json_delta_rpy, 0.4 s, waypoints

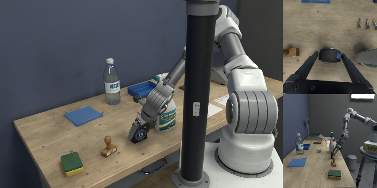R 346 346 32, 36 36 -86, 71 -71 0, 80. Camera -586 169 654, 90 15 -42, 16 -99 -3

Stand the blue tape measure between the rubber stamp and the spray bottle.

{"arm": {"position": {"x": -4.9, "y": -5.7, "z": 63.6}, "rotation": {"roll": 0.1, "pitch": 0.0, "yaw": 0.0}}}
